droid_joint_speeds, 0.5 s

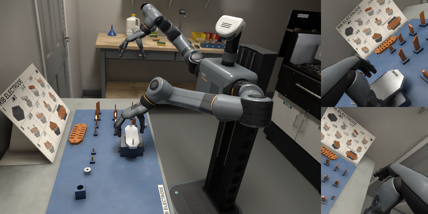R joints 75 105 -37 114 -87 92 -130, 453 -280 306, 0 0 -100, 95 -31 0, 96, tips 17 -13 122, 29 106 123, 6 107 125, -18 107 121. L joints 86 79 -84 130 61 -61 69, 556 131 106, 1 3 -100, -98 20 0, 74, tips 17 -1 123, 28 -91 125, 6 -92 125, -17 -92 121. Torso joints 583. Base. Camera 769 945 650, -34 -82 -45, -94 34 9

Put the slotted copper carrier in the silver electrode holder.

[0.00, 0.01, 0.00, 0.01, 0.00, 0.00, 0.00, 0.00, 0.000, 0.000, 0.000, 0.000, 0.000, 0.000, 0.000, 0.000, 0.000, 0.000, 0.000, 0.000, 0.13, -0.64, -0.02, -0.74, 0.13, 0.04, -0.16, 0.23, 0.000, 0.000, 0.000, 0.000, 0.000, 0.000, 0.000, 0.000, 0.000, 0.000, 0.000, 0.000, 0.001, 0.000, 0.000, 0.000]
